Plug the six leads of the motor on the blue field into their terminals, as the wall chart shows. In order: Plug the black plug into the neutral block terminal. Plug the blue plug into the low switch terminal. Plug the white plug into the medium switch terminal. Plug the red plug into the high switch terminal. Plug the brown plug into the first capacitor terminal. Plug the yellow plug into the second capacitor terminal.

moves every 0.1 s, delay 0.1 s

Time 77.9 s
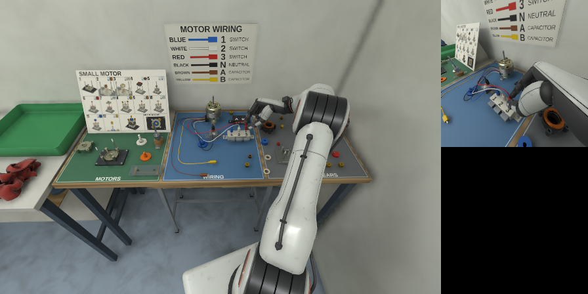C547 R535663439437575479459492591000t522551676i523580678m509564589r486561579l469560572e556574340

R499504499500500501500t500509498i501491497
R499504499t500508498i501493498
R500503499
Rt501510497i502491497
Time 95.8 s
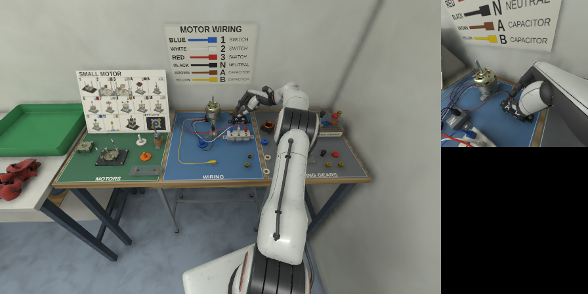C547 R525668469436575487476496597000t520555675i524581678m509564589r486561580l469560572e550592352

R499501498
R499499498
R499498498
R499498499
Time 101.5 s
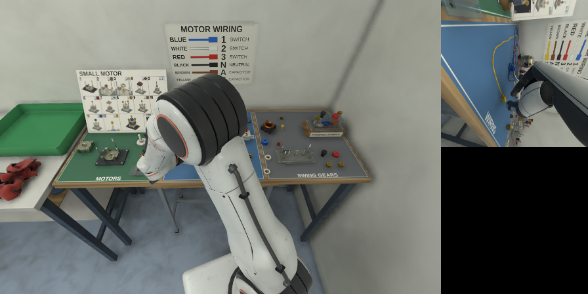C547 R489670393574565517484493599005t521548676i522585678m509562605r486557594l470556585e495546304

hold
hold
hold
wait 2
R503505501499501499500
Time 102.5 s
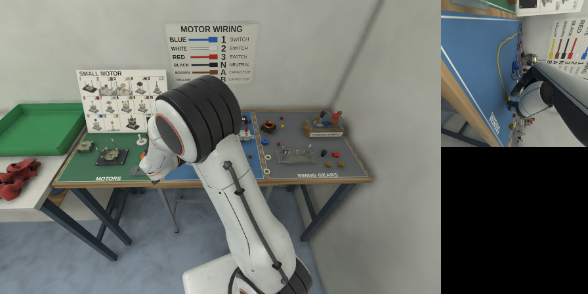C547 R491674393575565514486495599005t521548676i522585678m509562605r486557594l470556585e493548307

R501507499
hold
hold
Rt502502500i500497500
Rt502505500i500495500
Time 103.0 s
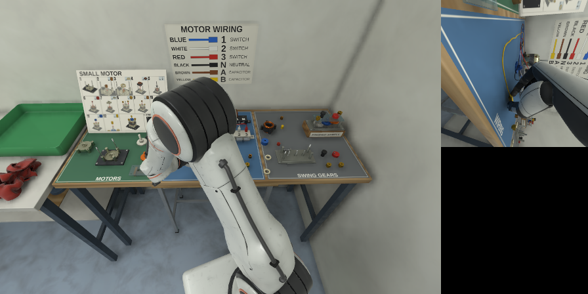C547 R491677393575565514486495599004t519548676i522585678m509562605r486557594l470556585e492549309

Ri500494500
R501501500t502505500i501494500
Rt502502500i501493499
Rt502506498i501492497m500500499r500500499l500500499
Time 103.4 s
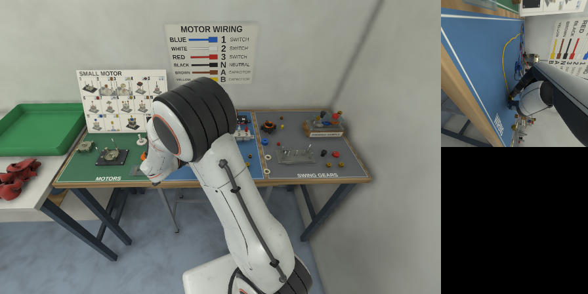C547 R490677393575565514486495599000t519551677i522582679m509562605r486557594l470556585e492549309

Rt503514496i502486495m500500495r500500496l500500496
Rt504520493i504481492l501500496
Rm500500495r500500496l501501496
R502501498t503518494i503480493m500500496r500500496l501501496
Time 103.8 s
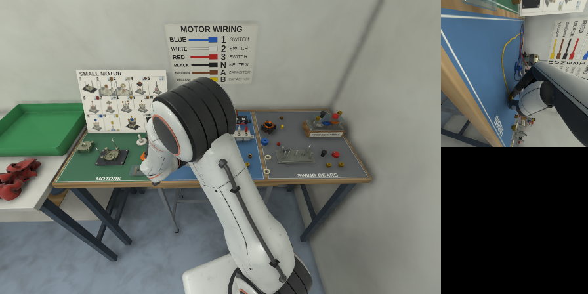C547 R490677394575565514486494599000t520553676i523580679m509562601r486557591l470556581e492549309

Rm500500496r500500496
Rm500500496r500501496l500501497
Rm500500496r500501496l500501497
Rm500500496r500501496l500501497
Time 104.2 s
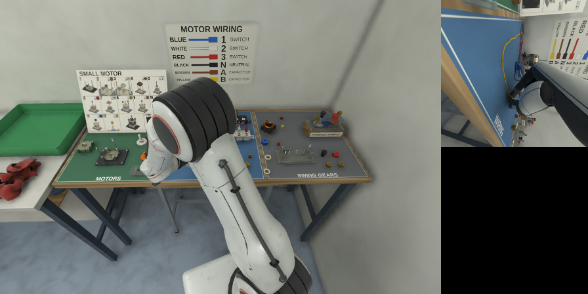C547 R490677393575565514486494599000t520553676i523580679m509562596r486557586l470557577e492549309

Rm500500496r500501496l500501497
R501500499m500501496
R499492499m500501497r499502498l500501498
R497482500500500501500
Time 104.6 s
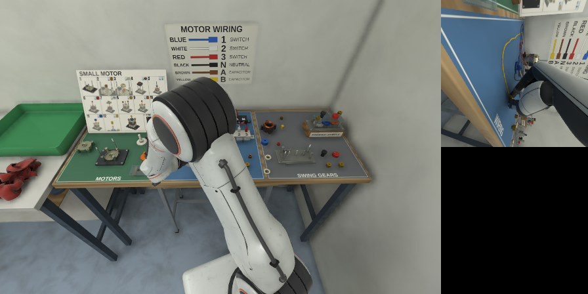C547 R490676393575565514486495599000t520553676i523580679m509563591r486558581l469559573e492549308

R496469504499500505500t503512496i503486495m500501498r499502499
R497461509498500510500t502507498i501490497r500502499
R501457517497499515500t502509498i502489497
R506460523496498517500t502512497i502488496
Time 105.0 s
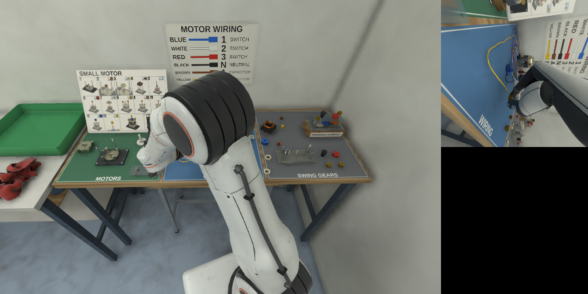C547 R488666395570570513486495599000t520552676i523579679m509564589r486560580l469559572e499543302

R512466527496499518500t502514496i502486495
R515471529497499518500t503516495i502485494m500500501
R517476530498498518500t503518494i503483494
R518480530498498518500t503520493i503482493
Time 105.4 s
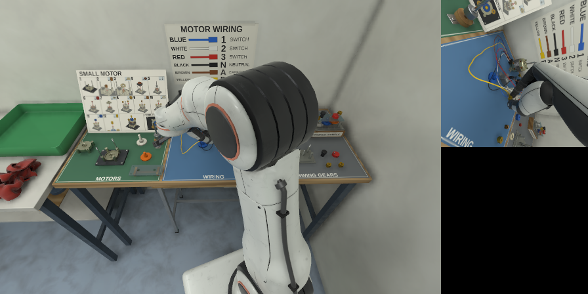C547 R491652406550586510486497599000t520551677i523579678m509564589r486561580l469559572e513537295

R519485530498499517500
R519488528498499515500i503481493
R517492524498499513500
R515494521498499512500
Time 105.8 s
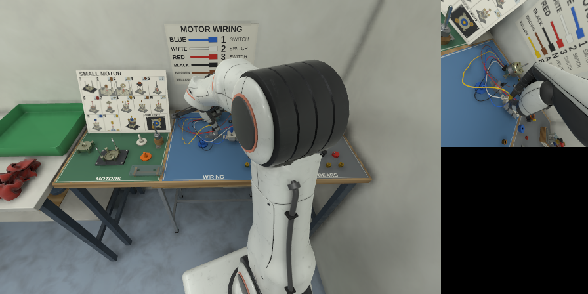C547 R497645419527596507484498599000t520552676i523579678m509564589r486561580l469559572e519537296

R515496519499499511500
R514497518499499510500
R514497519499500510500
R515498519498500511500
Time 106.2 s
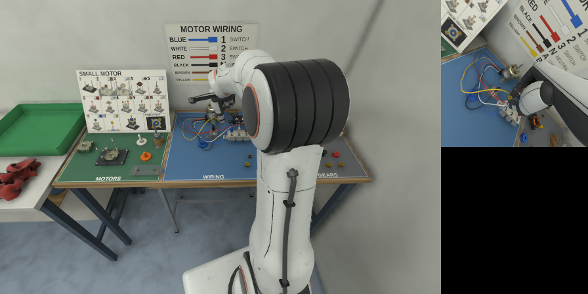C547 R502643428511599504483498598000t520552676i523579679m509564589r486561580l469559572e522538301

R516499520498499512500
R518500523499499513500
R521502527498499515500
R524503530497499516500
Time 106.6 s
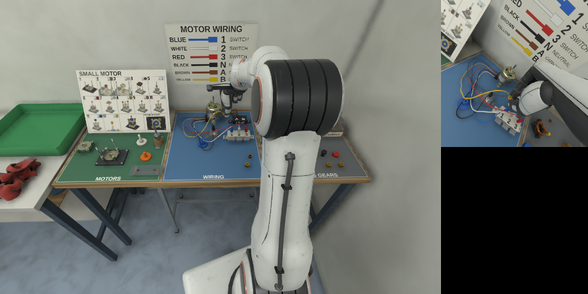C547 R509643440491600501482498598000t520552676i523579679m509564589r486561580l469559572e528544314

R526506531498498517500
R527508531498499519500t504518494
R527512530498499519500
R527515530497499519500
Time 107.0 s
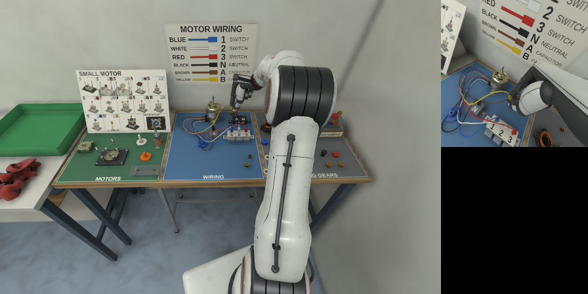C547 R518645452470595496481498598000t520552676i523579679m509564589r486561580l469559572e535552326

R526519527497499518500
R526522524498499517500
R523525518498500516500
R520527514498500514500
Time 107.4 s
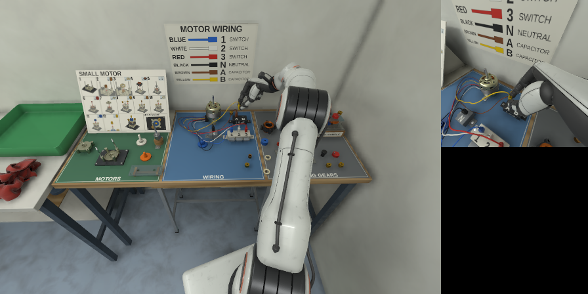C547 R528652464447584491479497598000t520552676i523579679m509564589r486561580l469559572e547573343

R514524508498500509500
R507517502
R502508499501501501500
Rt504517494i503482493
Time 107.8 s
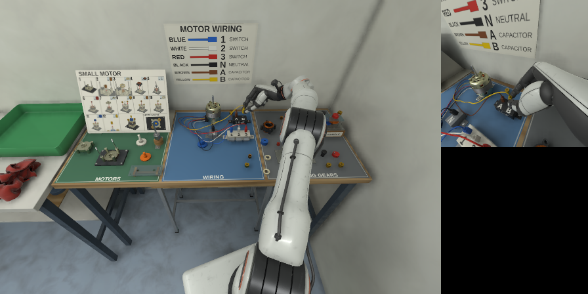C547 R535662468436576488478497598000t520552676i523579679m509564589r486561580l469559572e554591350

R500500499t503511497i501488496m500500499
Rt503508498i501491497
hold
Ri501492497
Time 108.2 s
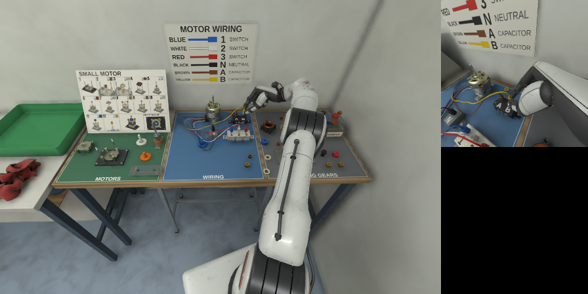C547 R535663468435576489479496598000t521551677i523579678m510564589r486561580l469559572e554591350

Rt502510497
hold
hold
hold
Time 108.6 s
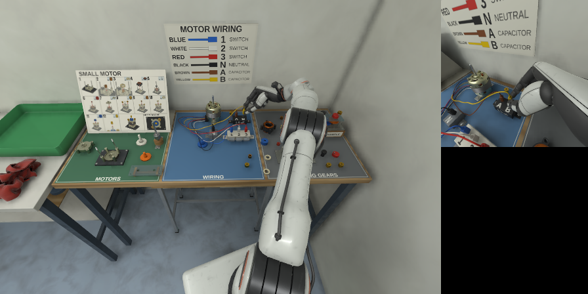C547 R535663468435576489479496598000t521551677i523580678m510564589r486561580l469559572e554591350

hold
hold
R498499498
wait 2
R499498499
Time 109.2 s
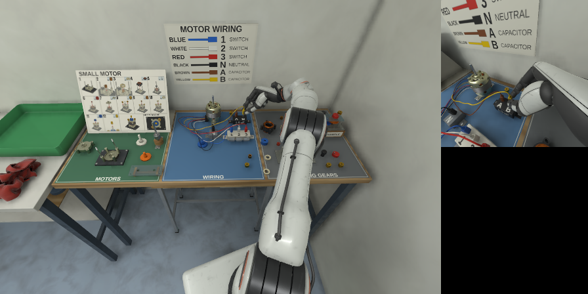C547 R534663468436576489479496598000t521552676i523580678m510564589r486561580l469559572e554591350

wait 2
R500500499
R499502499
R499503499
R499503499
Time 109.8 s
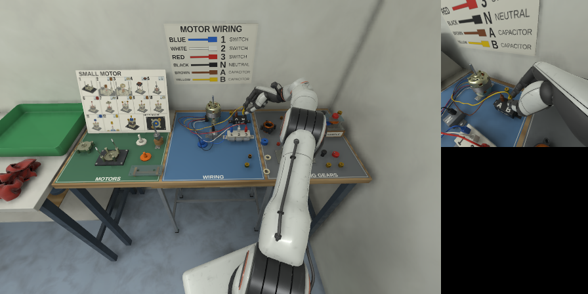C547 R534663468436576489479496598000t521552676i523580678m510564589r486561580l469559572e554591350

R500504499
R500505499
R499503499
R499502499t501510497i502490497
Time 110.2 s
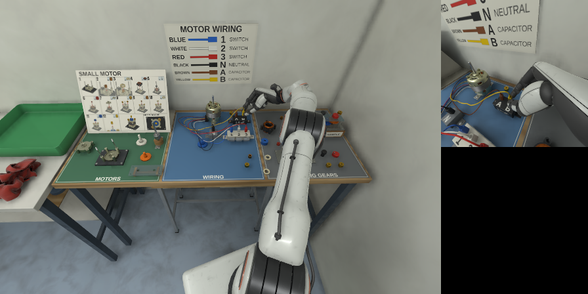C547 R534665469435576489479496598000t521552676i523580678m510564589r486561580l469559572e554592350

Rt500512496i502488496
Rt500514496i502486496
R499501498t501515495i502484495
Rt502517495i503482494m500500501
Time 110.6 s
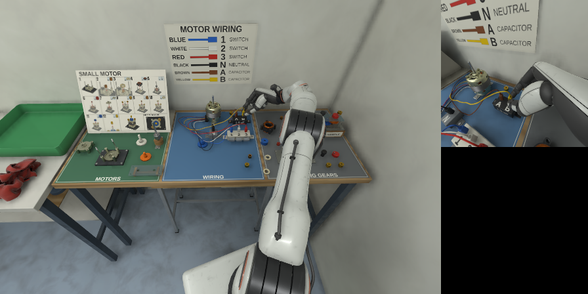C547 R534665469435576489479496598000t521552676i523580679m510564588r486561580l469559572e554593351

Rt502521493i504479492
R499504498t504532487i506469486l501500501
R498507497t504536485i506464483
R497510497
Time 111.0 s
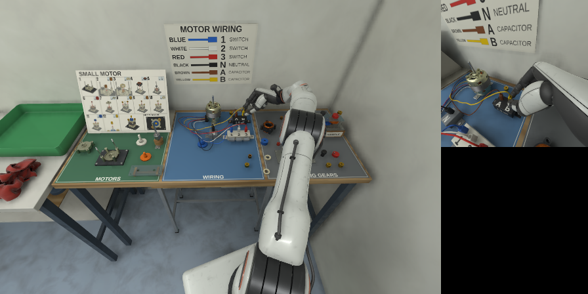C547 R534666469435575489479496598000t521552676i523579678m510564589r486561580l469559572e554593351

R496512497t504536485i507464483
R495514497
R495515497
R495516497
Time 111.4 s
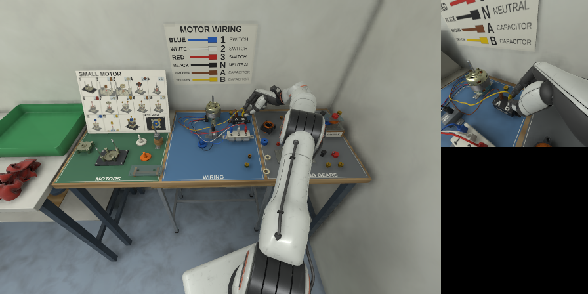C547 R534667469435575490479495598000t521553676i523579678m510564589r486561580l469559573e554593351

R496512497
R497509497
R498504498
R498502498
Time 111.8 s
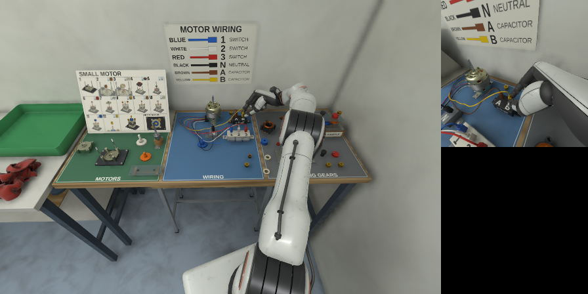C547 R534668469435575490479495598000t520553676i523579678m510564589r486561580l469559573e554593351

R499499498
R499499498
R499498498
hold
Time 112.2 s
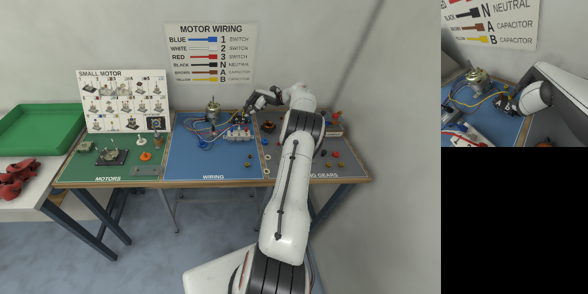C547 R534667468435576489479496598000t520553676i523579678m510564589r486561580l469559573e554593350

hold
Rt503522492i504477491
Rt501504499i501496499
Rt500499500i500501500
Rt500499500i500501500
Rt500498500i499501500
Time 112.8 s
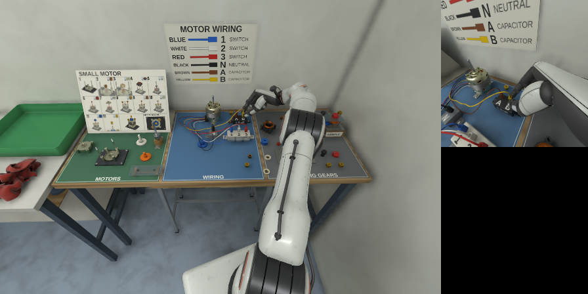C547 R534667468436576489479496598001t519551676i523582679m510564589r486561580l469559573e554592350

Rt501498500i500502500
Rt501496500i500504499m500498504r500499502l500498503
Rt501497500m500499505r500495505l501497504
Rt501499500m499498510r500497508l501496505
Ri499501500m499500506r500499505l501499507
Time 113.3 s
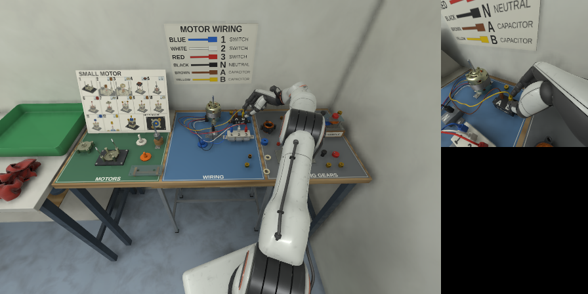C547 R534667468435576489479496598006t520547676i523585678m510563594r486557584l469557576e554592350

R500498499m499502505r500500503l501500505
Ri500499500m500500503r500500503l500501504
R503495499m500500503r500500503l500500503
R507488499m500500503r500500503
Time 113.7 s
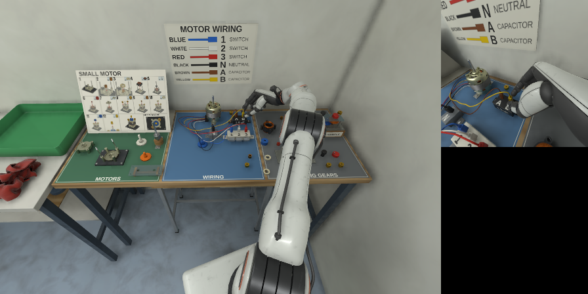C547 R534667468436576489479496598005t521548676i522586678m509563601r486557590l469556582e554592350

R513479498t500495500i499505500m500500503r500500503
R518470494t501489500i499510500r500500503l501500501
R522465487t500485500i499515500m500499502
R523462478t500488500i499512500
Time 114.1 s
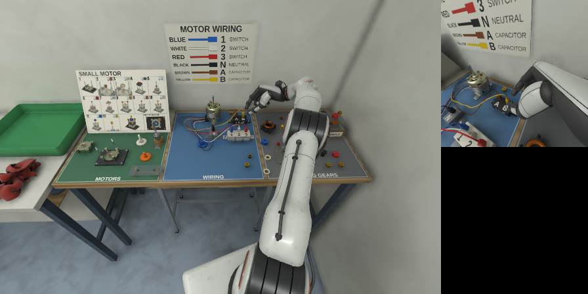C547 R539659467436576489479496598012t521543676i522590678m509563605r486557593l470556584e556590349

R522464469
R519468462
R515475457499499500500i500501500
R513480453
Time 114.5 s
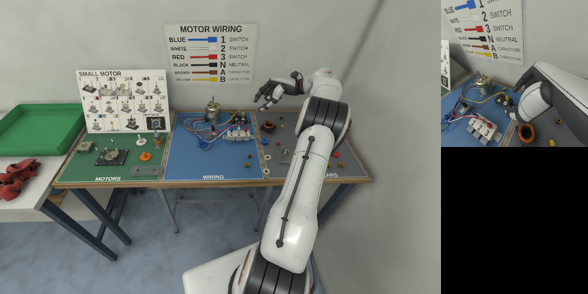C547 R550643453435576490480495598029t521531676i521602678m509562606r486557594l470556585e559570336

R510485453
R508490455
R506495463
R504499473
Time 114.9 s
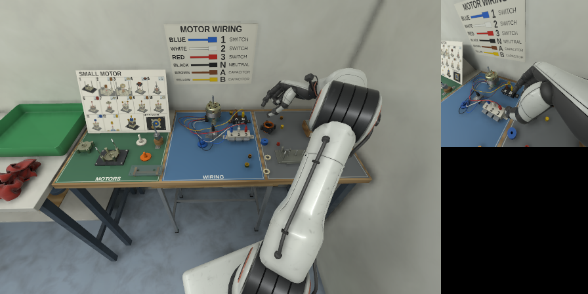C547 R554638436435576491480495598030t521531676i521602678m509562606r486557594l470556585e558559326

R502501483
R500501492
hold
hold
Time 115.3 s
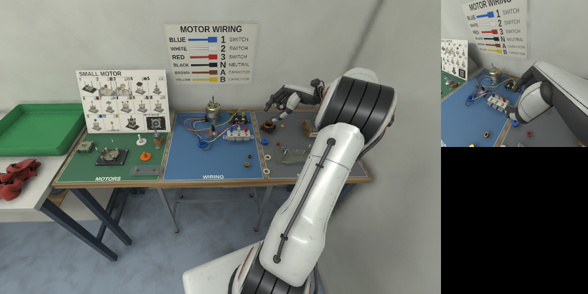C547 R555638428435576490480496598030t521531676i521602678m509562606r486557594l470556585e558555322

hold
hold
hold
hold
